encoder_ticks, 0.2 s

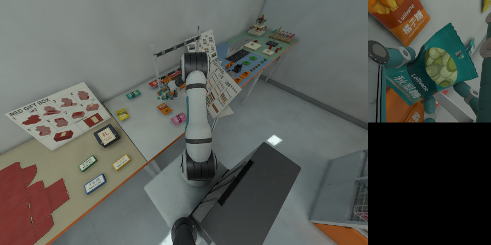R joints 40 47 86 56 55 -73, 658 -275 110, 52 45 -73, 85 -19 49, 71, tips 0 -43 147, 104 -34 137, 26 36 146, -26 35 146, -105 -35 135. Torso joints 643. Base. Camera -5 135 799, 42 -39 -82, -68 -73 0
2499,2583,3028,2685,2669,1212,71,0,-43,147,104,-34,137,26,36,146,-26,35,146,-105,-35,135,643,0,0,2048

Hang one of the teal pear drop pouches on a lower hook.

2554,2591,3048,2807,2676,1256,68,0,-42,146,109,-36,133,25,34,146,-25,35,146,-105,-35,136,643,0,0,2048
